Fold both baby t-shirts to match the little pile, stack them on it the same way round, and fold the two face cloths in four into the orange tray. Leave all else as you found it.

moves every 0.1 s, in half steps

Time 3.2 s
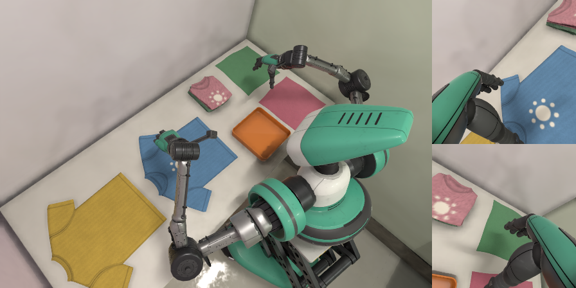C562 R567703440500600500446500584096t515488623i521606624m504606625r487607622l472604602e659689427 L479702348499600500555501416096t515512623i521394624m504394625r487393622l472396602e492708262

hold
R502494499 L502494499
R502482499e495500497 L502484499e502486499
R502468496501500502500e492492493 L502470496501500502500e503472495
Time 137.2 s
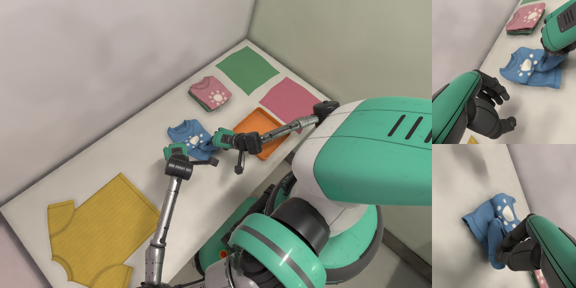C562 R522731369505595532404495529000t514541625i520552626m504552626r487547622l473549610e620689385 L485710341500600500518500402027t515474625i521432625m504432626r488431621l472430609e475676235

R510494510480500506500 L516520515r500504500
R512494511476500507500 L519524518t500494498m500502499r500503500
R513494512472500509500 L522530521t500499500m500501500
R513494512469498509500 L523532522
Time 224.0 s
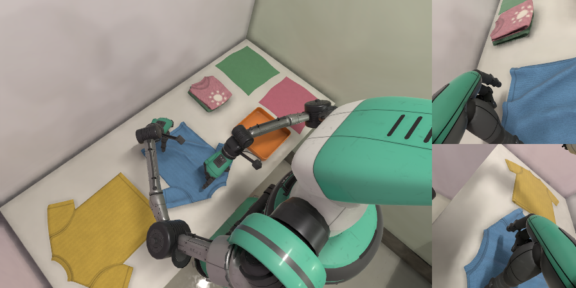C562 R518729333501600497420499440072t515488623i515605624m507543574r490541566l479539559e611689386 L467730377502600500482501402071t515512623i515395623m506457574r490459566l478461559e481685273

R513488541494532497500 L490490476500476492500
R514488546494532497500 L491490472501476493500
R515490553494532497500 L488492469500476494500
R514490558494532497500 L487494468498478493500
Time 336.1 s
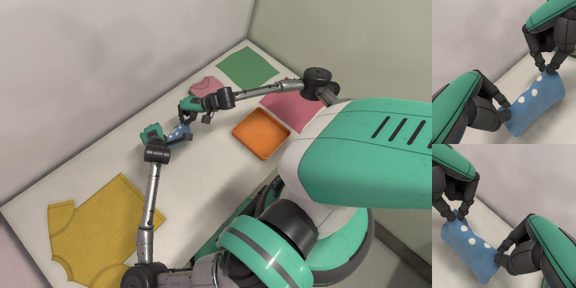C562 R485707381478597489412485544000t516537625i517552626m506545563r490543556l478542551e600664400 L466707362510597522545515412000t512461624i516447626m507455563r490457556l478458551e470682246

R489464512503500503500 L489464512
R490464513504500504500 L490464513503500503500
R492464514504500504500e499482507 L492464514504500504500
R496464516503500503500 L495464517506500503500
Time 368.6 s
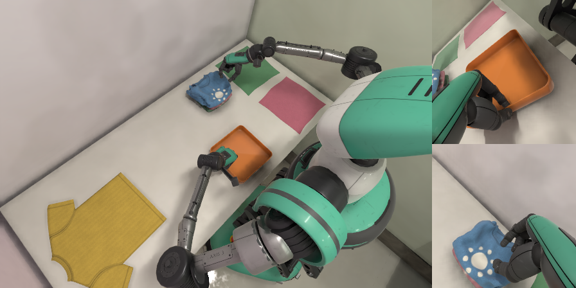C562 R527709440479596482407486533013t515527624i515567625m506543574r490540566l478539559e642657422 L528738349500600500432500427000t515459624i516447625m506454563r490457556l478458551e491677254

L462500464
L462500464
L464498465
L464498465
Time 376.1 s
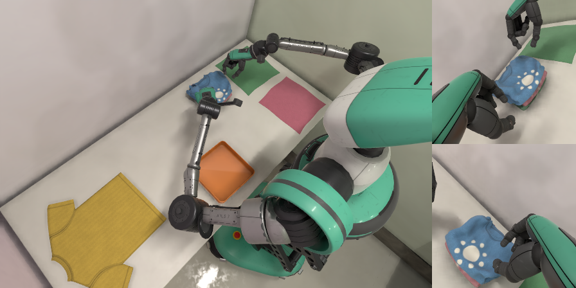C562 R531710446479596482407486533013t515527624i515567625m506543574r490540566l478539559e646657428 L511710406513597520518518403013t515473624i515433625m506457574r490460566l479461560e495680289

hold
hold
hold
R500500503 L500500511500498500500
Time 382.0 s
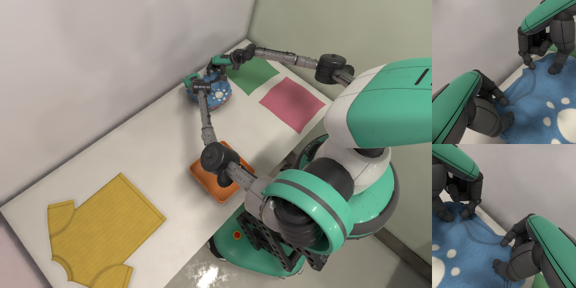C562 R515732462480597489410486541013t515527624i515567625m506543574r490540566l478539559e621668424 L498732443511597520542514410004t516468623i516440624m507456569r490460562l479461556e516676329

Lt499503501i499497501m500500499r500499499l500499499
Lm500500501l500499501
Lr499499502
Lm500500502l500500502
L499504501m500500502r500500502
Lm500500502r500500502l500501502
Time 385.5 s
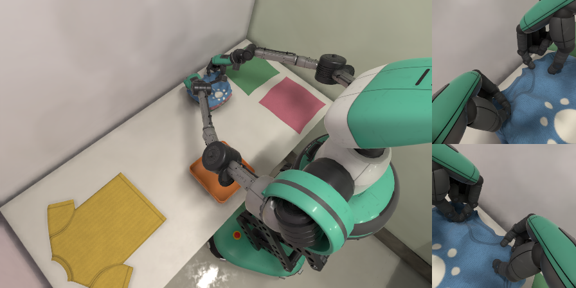C562 R515732462479597489410486541013t515527624i515567625m506543574r490540566l478539559e621669424 L498733443511597521543514411000t515457622i517449624m507455563r490457556l478459551e517676330

Rt500496501
Li505524487
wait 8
L497506500
hold
hold
hold
hold
hold
Rt501496500
L499508501
hold
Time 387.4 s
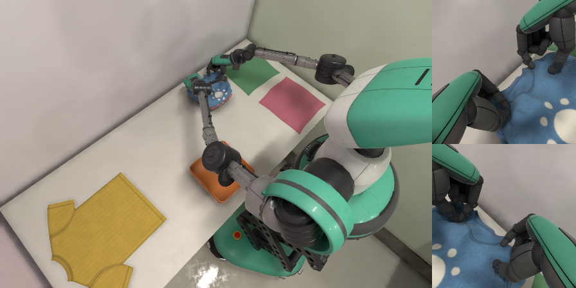C562 R515732462479597489410486541014t515527624i515567625m506543574r490540566l478539559e621668424 L498733443511597521543514411000t514457622i517449624m507455563r490457556l478459551e517676330

L499506499
hold
R500510497
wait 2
R500508500 L499508501
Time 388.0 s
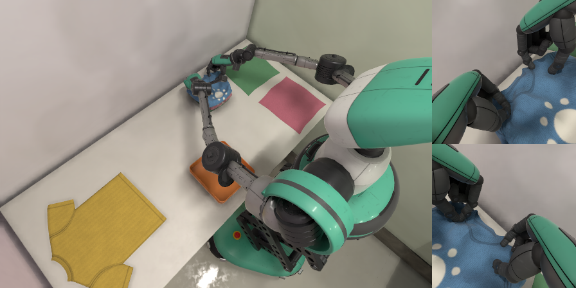C562 R515732462479597489410486541013t515527624i515567625m506543574r490540566l478539559e621669424 L498733443511597521543514411000t514457622i517449624m507455563r490457556l478459551e517676329

hold
hold
Rt500497501
R499510499 L499506499
Rt500497502
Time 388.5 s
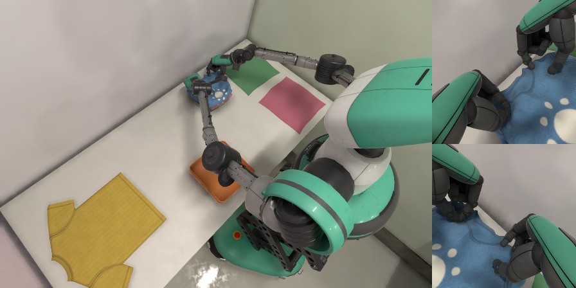C562 R515732462479597489410486541013t515527624i515567625m506543574r490540566l478539559e621669424 L498733443511597521543514411000t514457622i517449624m507455563r490457556l478459551e517676329

hold
R501508499 L497508500
R501510499
Rt501496500
hold
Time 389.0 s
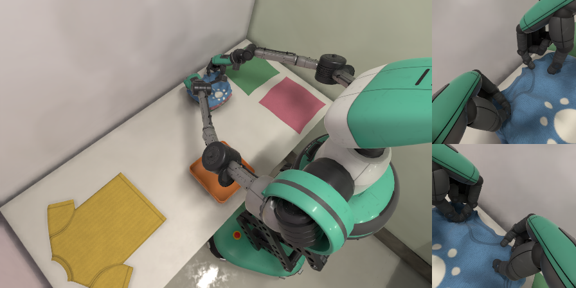C562 R515732462479597489410486541013t515527625i515567625m506543574r490540566l478539559e621668424 L498733443511597521543514411000t514457622i517449624m507455563r490457556l478459551e517676329

hold
R500508500
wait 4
R499510499
hold
R500508497
hold
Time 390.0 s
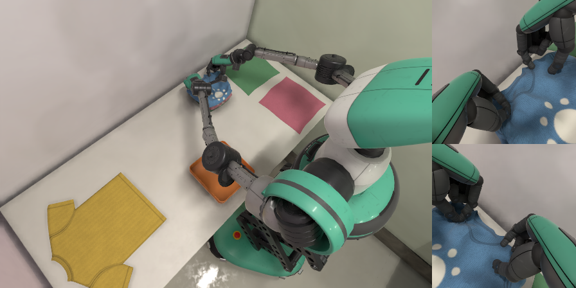C562 R515732461479597489410486541014t515527624i515567625m506543574r490540566l478539559e621669424 L498733443511597521543514411000t515457622i517449624m507455563r490457556l478459551e517676329

hold
hold
hold
hold
R500510500
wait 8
R501508499
hold
hold
R499510499
hold
hold
hold
Lt504477489
hold
hold
R500508500
hold
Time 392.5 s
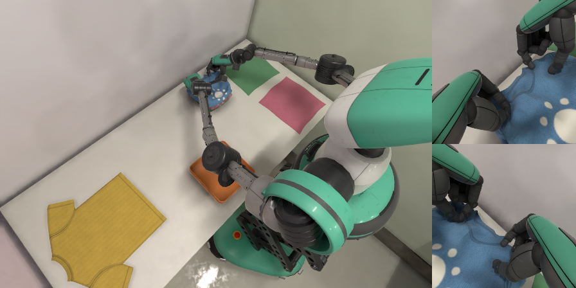C562 R515732462479597489410486541014t515527624i515567625m506543574r490540566l478539559e621669424 L498733443511597521543514411000t514457622i517449624m507455563r490457556l478459551e517676329

hold
hold
R500510497
hold
hold
hold
hold
hold
hold
hold
hold
hold
Rt502496501
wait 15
Rt501496500
hold
hold
R500508500
Rt501496501
hold
R499510499
hold
hold
Rt501496502
hold
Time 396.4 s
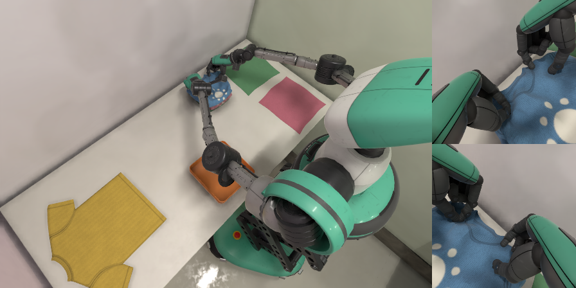C562 R515732462479597489410486541014t515527624i515567625m506543574r490540566l478539559e621669424 L498733443511597521543514411000t514457622i517448624m507455563r490457556l478459551e517676329

hold
R501510499
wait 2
R500510497
hold
Rt501496500
hold
R501508499
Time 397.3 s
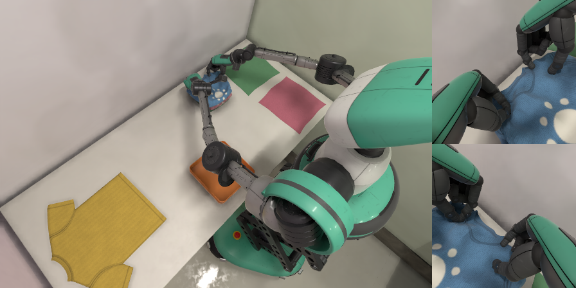C562 R515732462479597489410486541013t515527624i515567625m506543574r490540566l478539559e621669424 L498733443511597521543514411000t514457622i517448624m507455563r490457556l478459551e517676329

hold
R500510500t500496500
hold
R499508499
hold
Rt500497501
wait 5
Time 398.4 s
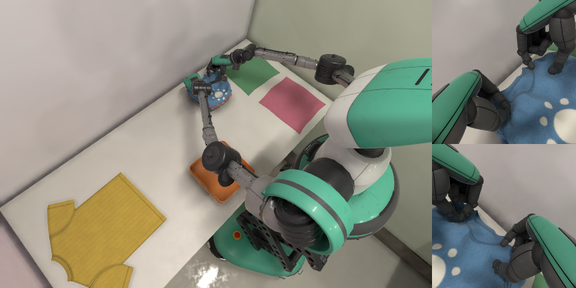C562 R515732462479597489410486541014t515526624i515567625m506543574r490540566l478539559e621669424 L498733443511597521543514411000t514457622i517448624m507455563r490457556l478459551e517676329

R501506499t501498501
hold
hold
R500506500
hold
hold
hold
R500504500t500497501
hold
hold
hold
hold
hold
hold
hold
hold
hold
hold
Rt499497500
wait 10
R500506500
Rt500498500
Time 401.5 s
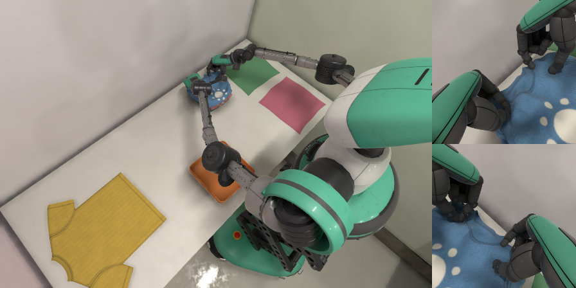C562 R515732462479597489410486541013t515527624i515567625m506543574r490540566l478539559e621669424 L498733443511597521543514411000t514457622i517448624m507455563r490457556l478459551e517676329

hold
hold
R500504500
hold
hold
R500506500
hold
hold
R500504500
Rt500497501
hold
hold
R500506500
hold
hold
hold
hold
R500504500
hold
hold
R500506500
hold
hold
hold
hold
hold
Rt501498500
R500504500
hold
hold
R500502500
hold
Rt500498501
R500502500
hold
Rt500499500
hold
hold
hold
hold
Rt499498500
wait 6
R500498500t500499501
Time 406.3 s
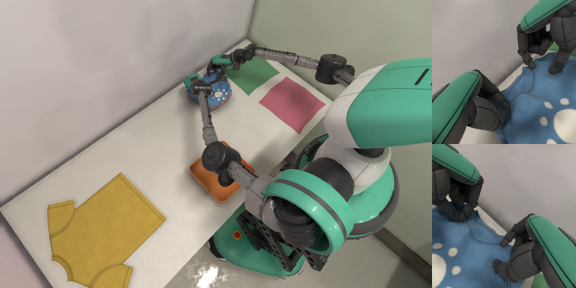C562 R515732462480597489410486541014t515527624i515567625m506543574r490540566l478539559e621669424 L498733443511597521543514411000t514457622i517448624m507455563r490457556l478459551e517676329

R501496501
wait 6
Rt499500500
hold
hold
hold
hold
Rt500500499
R499498501499498499500t500497499i500503500
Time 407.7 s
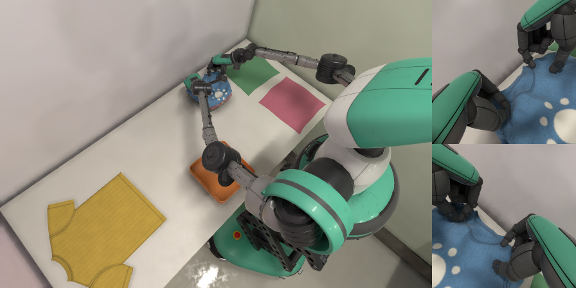C562 R515732462479597489410486541014t515527625i515567625m506543574r490540566l478539559e622668424 L498733443511597521543514411000t514457622i517448624m507455563r490457556l478459551e517676329

R497492500499494496500t500496499
R497488500499492496500t500496500
R497486500500492494500t500499500
R499488501500490494500
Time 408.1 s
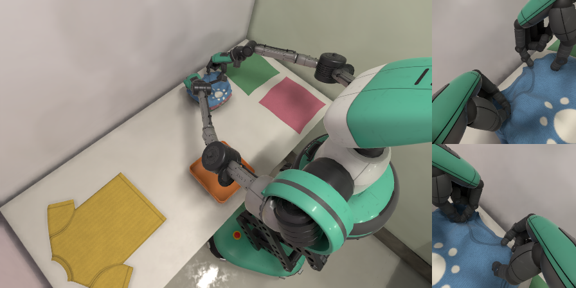C562 R515730462483598487408489537019t515523624i516570625m506543574r490540566l478539559e620667424 L498733443511597521543514411000t514457622i517448624m507455563r490457556l478459551e517676329

R499486501500490494500
R499486501500490494500
R499486501500492494500
R499490501500492494500
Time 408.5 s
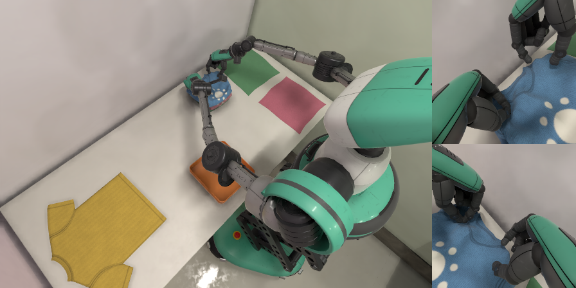C562 R515727462488598487405492530018t515524624i516570625m506543574r490540566l478539559e618666424 L498733443511597521543514411000t514457622i517448624m507455563r490457556l478459551e517676329

R499496501500496497500
hold
hold
R500500500
R500504500i499501500
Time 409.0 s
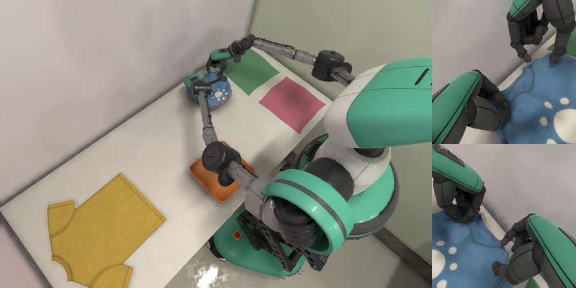C562 R515726462489598486404493529018t515524624i516570625m506543574r490540566l478539559e617665424 L498733443511597521543514411000t514457622i517448624m507455563r490457556l478459551e517676329

R500508500t501506499i500495499m500500499l501500499
R501512499t500501500i499500500m500500499l501500500
R500512497t500503500i500497500
R500514497t501510498i501490498m500500498r500501498l500500498
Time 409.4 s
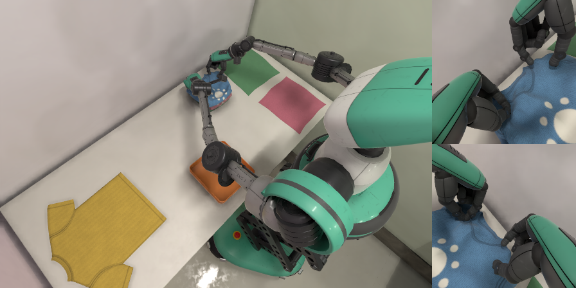C562 R515728461489598486404493529014t515527624i515568625m506543573r490540566l479539559e617666424 L498733443511597521543514411000t514456622i517448624m507455563r490457556l478459551e517676329

R499514499t500500501i500499500m500500501r499500500l500499500
R500514500t501506499i501494499m500500499r500500499l500500499
R500512500t499494502i499506502m500500502r500500502l500500501
R500510500r500500501l500500501
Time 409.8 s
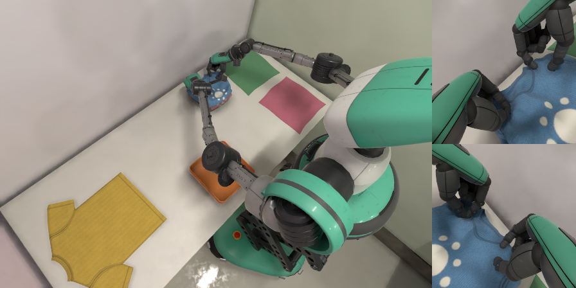C562 R516731461489598486404493529010t515530624i516565625m506543573r490540565l479539559e617667423 L498733443511597521543514411000t514456622i517448624m507455563r490457556l478459551e517676329

hold
Rt500498500
hold
R500500500
hold
R500504500
R499506499
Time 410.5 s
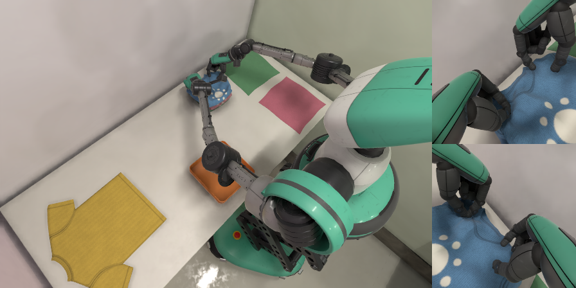C562 R516731461489598486404493529015t515526624i515568626m506543574r490540566l479539560e616668423 L498733443511597521543514411000t514456622i517448624m507455563r490457556l478459551e517676329

R499506499
R499506499
R499506501
R497506500
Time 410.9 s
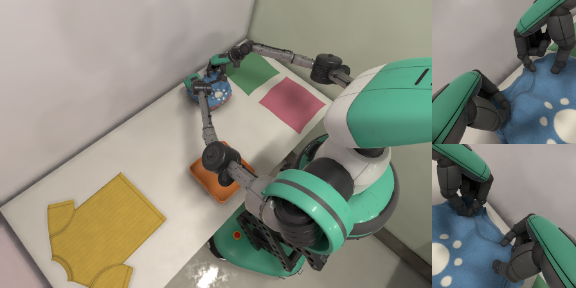C562 R515732461489598486404493529014t515526624i515568626m506543574r490540566l479539560e616668423 L498733443511597521543514411000t514456622i517448624m507455563r490457556l478459551e517676329

R499506499t500499500
R500508500
R500506500
hold
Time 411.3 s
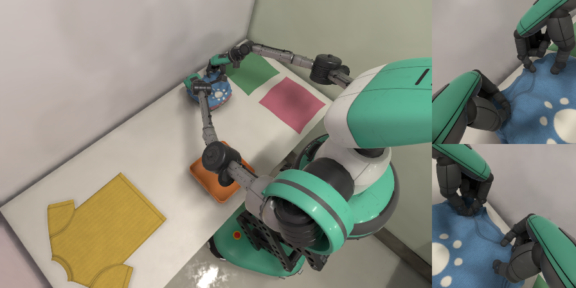C562 R515733461489598486404493529015t514526624i515568626m506543574r490540566l479539560e616668423 L498733443511597521543514411000t514456622i517448624m507455563r490457556l478459551e517676329

hold
Rt501499501
Rt501502501i500495500
Rt500504500i500494500
Rt500506500i500493500
Rt501506500i501493500
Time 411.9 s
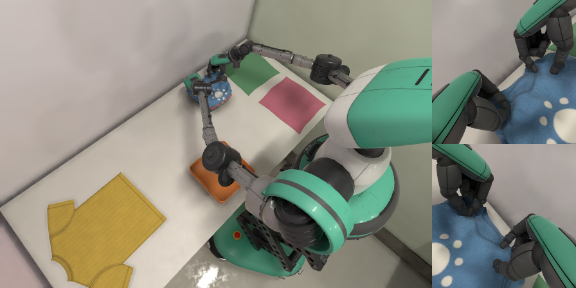C562 R515733461489598486404493529010t514528625i515563626m506543574r490540566l479539560e616668423 L498733443511597521543514411000t514456622i517448624m507455563r490457556l478459551e517676329

Ri501493500
Rt501507499i501493499
Rt501508499i501492499
Rt500508499i501493499
